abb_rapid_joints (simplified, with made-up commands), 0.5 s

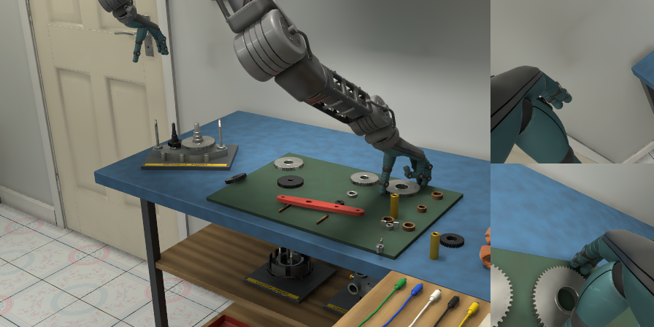R joints -3 40 -27 75 7 -27 50, 448 -424 823, 1 -1 -100, 97 -23 2, 95, tips 15 -8 124, 24 102 126, 6 101 125, -10 40 66. L joints -9 104 -56 120 -26 -29 130, 299 490 1012, 1 0 -100, -99 -17 -1, 96, tips 15 12 123, 21 -106 124, 4 -106 125, -13 -107 122. Torso joints 604. Base. Camera -648 -1366 1473, 53 76 -38, 81 -59 -5
T_ROB_R: MoveAbsJ [-2.9,40.4,-26.7,75.0,6.9,-27.3,50.3], v10, fine, tool0;
T_ROB_R: g_MoveTo 95.0;
T_ROB_R: Set_thumb [14.8,-8.4,124.2];
T_ROB_R: Set_index [23.6,101.9,125.5];
T_ROB_R: Set_middle [6.0,101.3,125.1];
T_ROB_R: Set_ring [-9.8,40.1,65.6];
T_ROB_L: MoveAbsJ [-9.5,103.6,-56.2,120.0,-26.2,-29.2,130.0], v10, fine, tool0;
T_ROB_L: g_MoveTo 96.0;
T_ROB_L: Set_thumb [15.1,12.0,123.1];
T_ROB_L: Set_index [21.1,-105.7,124.2];
T_ROB_L: Set_middle [4.0,-106.2,125.3];
T_ROB_L: Set_ring [-12.5,-106.9,121.5];
Set_torso [603.6];
Set_base [0.0,0.0,0.0];

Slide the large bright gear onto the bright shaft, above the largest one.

T_ROB_R: MoveAbsJ [-2.8,40.5,-27.0,74.8,7.5,-27.4,50.1], v10, fine, tool0;
T_ROB_R: g_MoveTo 67.6;
T_ROB_R: Set_thumb [14.6,1.8,125.0];
T_ROB_R: Set_index [23.5,90.2,125.4];
T_ROB_R: Set_middle [5.9,93.2,125.7];
T_ROB_R: Set_ring [-9.8,40.0,65.7];
T_ROB_L: MoveAbsJ [-9.5,103.7,-56.3,120.1,-26.3,-29.2,130.1], v10, fine, tool0;
Set_base [-0.1,0.1,0.0];
